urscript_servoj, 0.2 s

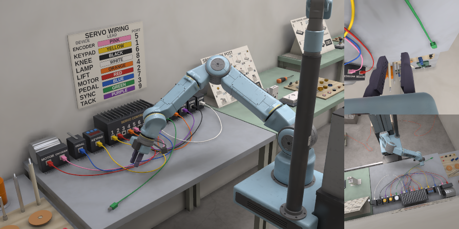R joints -4 58 57 97 -68 34 -4, 501 429 891, 9 48 -87, -98 18 -1, 25. Torso joints 500. Base. Camera -606 1180 1705, 69 -59 -41, -66 -75 -3
servoj([-0.0737, 1.0070, 0.9942, 1.6969, -1.1843, 0.5964, -0.0784])
rq_move(167)
set_torso([0.500])
set_base([0.000, 0.000, 0.0000])

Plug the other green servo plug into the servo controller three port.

servoj([-0.1543, 1.0662, 1.0460, 1.6389, -1.1963, 0.6543, -0.1834])
set_torso([0.501])
